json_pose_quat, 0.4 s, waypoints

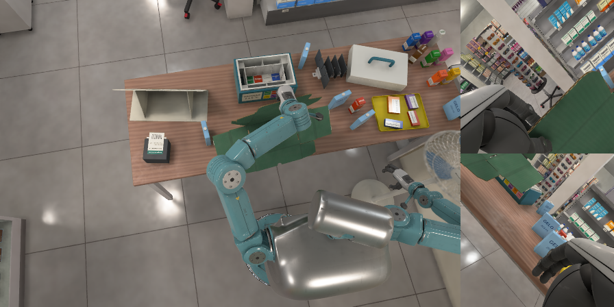R 250 -460 914, 17 3 -98, 97 17 18, 60, tips 15 9 124, 21 84 125, 4 84 126. L 544 47 1273, 17 1 -99, -98 -3 -17, 0, tips 16 -40 124, 23 -53 125, 4 -52 125. Base. Camera 73 323 2278, 29 -5 -96, -16 -99 0
{"right": {"position": [0.250, -0.460, 0.914], "rotation": [0.057, 0.641, 0.762, 0.067], "gripper": 0.060, "thumb": [0.015, 0.009, 0.124], "index": [0.021, 0.084, 0.125], "middle": [0.004, 0.084, 0.126]}, "left": {"position": [0.544, 0.047, 1.273], "rotation": [0.062, -0.716, 0.693, -0.060], "gripper": 0.000, "thumb": [0.016, -0.040, 0.124], "index": [0.023, -0.053, 0.125], "middle": [0.004, -0.052, 0.125]}, "base": [0.000, 0.000, 0.000]}

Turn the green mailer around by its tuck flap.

{"right": {"rotation": [0.060, 0.641, 0.762, 0.067], "index": [0.021, 0.083, 0.126], "middle": [0.004, 0.085, 0.125]}, "left": {"position": [0.544, 0.048, 1.274], "rotation": [0.061, -0.713, 0.696, -0.060], "thumb": [0.017, -0.065, 0.113], "index": [0.020, -0.040, 0.119], "middle": [0.005, -0.041, 0.119]}}
